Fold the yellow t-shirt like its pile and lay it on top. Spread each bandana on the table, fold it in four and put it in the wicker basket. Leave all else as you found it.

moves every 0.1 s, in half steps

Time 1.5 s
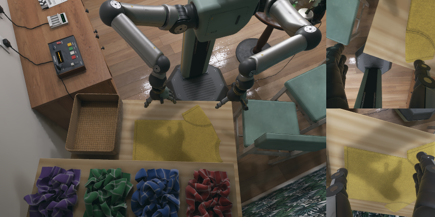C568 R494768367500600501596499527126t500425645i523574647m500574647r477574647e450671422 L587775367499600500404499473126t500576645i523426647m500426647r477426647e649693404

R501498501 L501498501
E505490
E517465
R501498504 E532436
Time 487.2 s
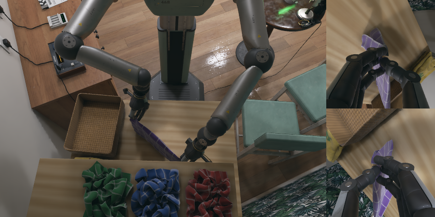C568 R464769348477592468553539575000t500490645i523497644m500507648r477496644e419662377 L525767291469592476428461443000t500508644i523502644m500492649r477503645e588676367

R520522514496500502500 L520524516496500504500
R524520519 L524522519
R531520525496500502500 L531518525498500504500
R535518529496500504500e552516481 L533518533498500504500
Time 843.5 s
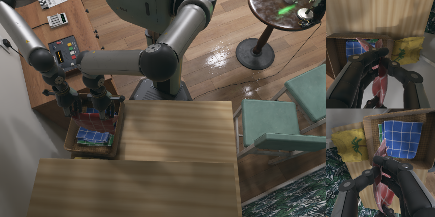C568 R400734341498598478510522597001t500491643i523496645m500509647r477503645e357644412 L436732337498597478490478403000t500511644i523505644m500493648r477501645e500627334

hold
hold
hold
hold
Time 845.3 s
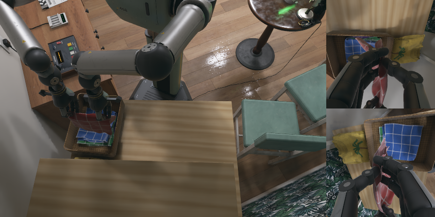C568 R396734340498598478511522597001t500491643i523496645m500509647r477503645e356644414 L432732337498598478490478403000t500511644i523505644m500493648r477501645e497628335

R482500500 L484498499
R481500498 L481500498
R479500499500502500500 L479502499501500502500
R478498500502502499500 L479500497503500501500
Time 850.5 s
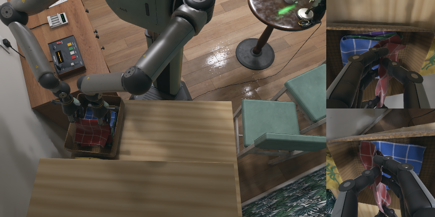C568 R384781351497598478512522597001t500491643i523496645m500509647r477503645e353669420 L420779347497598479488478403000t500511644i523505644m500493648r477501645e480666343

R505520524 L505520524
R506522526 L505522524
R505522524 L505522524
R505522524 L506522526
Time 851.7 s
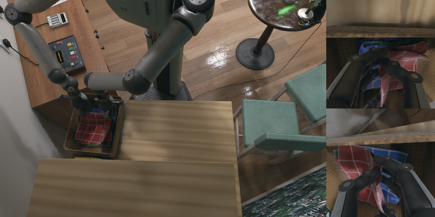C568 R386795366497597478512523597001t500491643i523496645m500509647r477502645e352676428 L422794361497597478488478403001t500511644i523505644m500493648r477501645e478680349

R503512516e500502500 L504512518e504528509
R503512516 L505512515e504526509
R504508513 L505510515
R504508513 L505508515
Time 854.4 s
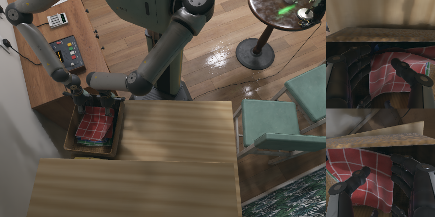C568 R387799373498598483512517598040t500471645i523528647m500528647r477528647e351677429 L423797368498599483488483402039t500529645i523473647m500472647r477473646e479686351

R503488501506500499500 L503488501506500499500
R503484501504500500500 L504484503
R503480501 L503480501503500501500
R501474502502500499500 L502476499
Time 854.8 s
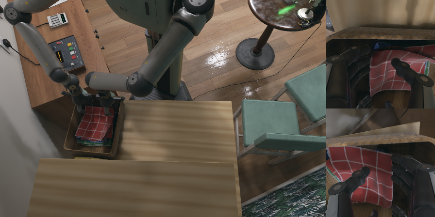C568 R387796373498599486512514598040t500470645i523528647m500528647r477528647e351676428 L423794368498599486488486402040t500530645i523472647m500472647r477473646e480685349

R502468499 L502468499
R502462499 L502462499
R502458499496500502500 L502458499496500500500
R503456496492500502500 L503456496491500500500
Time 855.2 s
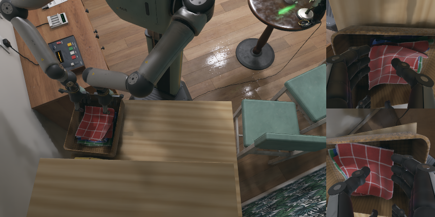C568 R387788372498599485513515598040t500470645i523528647m500528647r477528647e349672430 L423787367498599485488484402040t500530645i523472647m500472647r477472646e481680347

R503454496489500501500 L501454497489500501500
R502450495487500502500 L499450494487500502500
R503446492486500503500 L500446491486500503500e477450502
R501444488486500503500 L501444488486500503500e473438504
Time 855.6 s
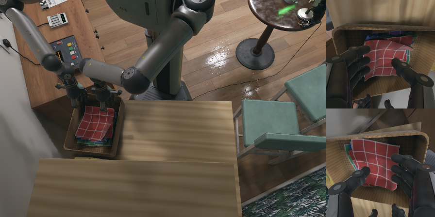C568 R386776370497597474512526596040t500470645i523528647m500528647r477528647e346667436 L422774365496596474488474404040t500530645i523472647m500472647r477472646e478672346

R502452490489500501500 L504452489489500501500e477446507
R503464492492500502500 L503464492491500500500e483456506
R503480496 L502482495e487472506
hold
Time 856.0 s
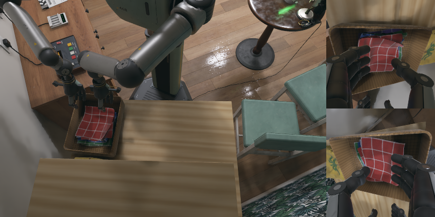C568 R386770369496595469512531594040t500470645i523528647m500528647r477528647e345664439 L422768364496595469488469406040t500530645i523472647m500472647r477472646e474662347

L503498501
hold
hold
hold
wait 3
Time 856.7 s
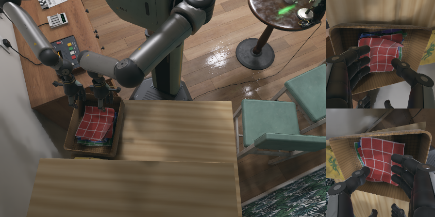C568 R386770369496595470512531594040t500470645i523528647m500528647r477528647e345664439 L422768364496595469488469406040t500530645i523472647m500472647r477472646e474662347

R502498499498498501500i500499500 L507496501t500504501i500496500m500496500r500496501
R503496496497494499500t500504499i500498499m500498499r500498499 L512492501t500507501i500493500m500493500r500492501
R505496496497490499500t500502500i500498500m500498500r500499500 L517488498t500507500i500493500m500492500r500492500
R504494494497486499500m500499500 L521486497498500501500
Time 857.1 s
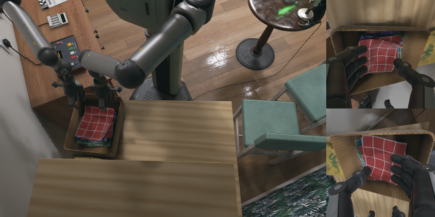C568 R386770368498595468507532594037t500472645i523527646m500527646r477527646e344664440 L425767364496595469488469406052t500535645i523466647m500466647r477466647e475661346

R505496491498484501500t500505499i500497500m500497500r500497500e498492501 L524484495m500497500e503476492
R507496488496482500500t500501500i500499500m500499500r500498500e499492498 L527480496e505460493
R511494486496478500500t500504500i500498500m500498500 L532478493498498501500t500501500i500499500e510466488
R511494486496476500500t500499500i500499500m500499500 L535478494e515474486
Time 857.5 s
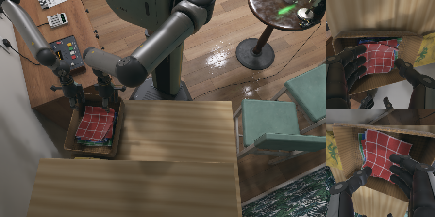C568 R388769365503594466492535594033t500475645i523525647m500525646r477525646e344663441 L431763362495595468489467406055t500537645i523465647m500464647r477464646e477655344

R512496483496476500500i500499500 L538478495497500499500e509472491
R512498483496476500500t500498500i500501500 L536478496e508464494
R512498483495476498500i500501500 L536480496e512470492
R514496482493476499500 L538482495498500501500e514478491
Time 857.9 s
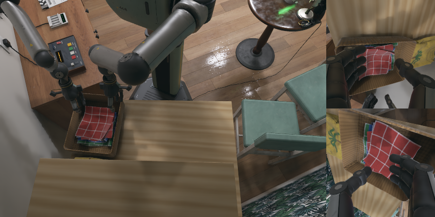C568 R390769361511592463476538589033t500473645i523525647m500525646r477525646e344662440 L438758361495594466488466407055t500537645i523464647m500464647r477464646e480647342

R515498481494476501500m500501500 L540486496
R515496477496476500500 L538482497
R518502478496474497500 L539484499499498498500e511476495
R519506475494474496500 L539486499e504462503
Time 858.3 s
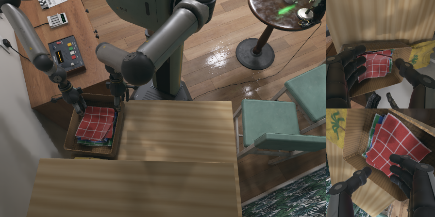C568 R393769356518591463461541583034t500473645i523525647m500525646r477525646e345663437 L445755360496594466489465407055t500537645i523464647m500464647r477464646e483643340

R521512474494476496500 L539486499498500501500e507470501
R523516473496476497500 L539486499e518480491
R526520472496476497500 L541486498
R530526470496476495500 L543488497499500498500
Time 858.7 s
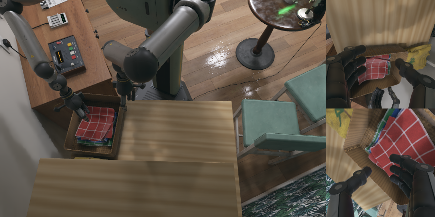C568 R398774349528589464446546571034t500473645i523525647m500525646r477525646e348665431 L455752359495594465489465407055t500537645i523464647m500464647r477464646e486637338

R530530470494476496500 L541488498497500499500
R528532471495476498500 L539488499
R527532473496476497500 L540490500
R529534477496476495500 L542490500
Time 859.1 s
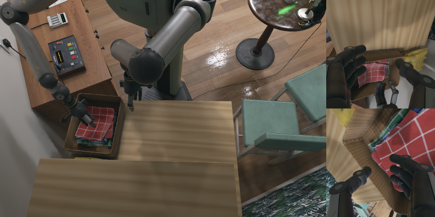C568 R405781342537587467436550558034t500473645i523525647m500525646r477525646e353670422 L463750359495593464489464408055t500537645i523464647m500464647r477464646e490636336

R524530481495480498500 L539492499
R522528485496482497500 L536494500498500501500
R516526488496482497500 L532494502
R514522491497486499500 L527494500
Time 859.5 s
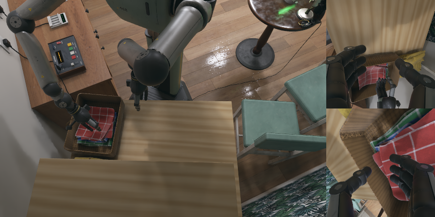C568 R409788339544585471429553547034t500473645i523525647m500525646r477525646e358675416 L470749358495593463489463408055t500537645i523464647m500464647r477464646e494634335

R512516497500490500500 L521496501
R508512498500492500500 L514498502
hold
R503500501
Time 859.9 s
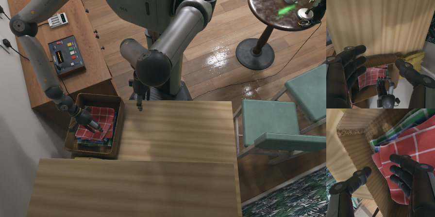C568 R410790339545585473427553544034t500473645i523525647m500525646r477525646e360677413 L472749358495593463489463408055t500537645i523464647m500464647r477464646e495634334

hold
hold
R501504497
R501512493
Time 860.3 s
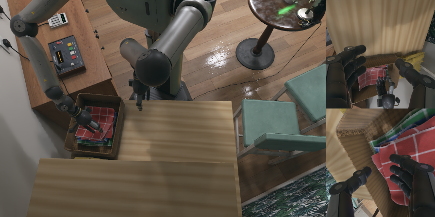C568 R410791338545585473427553544034t500473645i523525647m500525646r477525646e361677413 L472749358495593463489463408055t500537645i523464647m500464647r477464646e495634334

R501518488
R501524488
R501526488
R504524489
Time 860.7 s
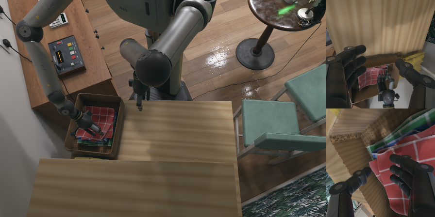C568 R410797335545585473427553544034t500473645i523525647m500525646r477525646e364681410 L472749358495593463489463408055t500537645i523464647m500464647r477464646e495634334

R506526490 L504498503
R512524492
R513518496
R512512497 L503500501
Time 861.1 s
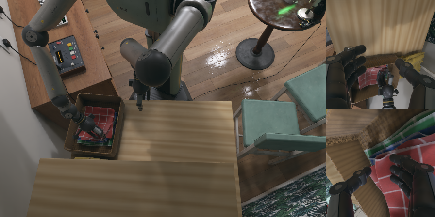C568 R412802333545585473427553544034t500473645i523525647m500525646r477525646e369685408 L472749358495593463489463408055t500537645i523464647m500464647r477464646e495634334

R508506498
hold
hold
hold
R503498501508500512500
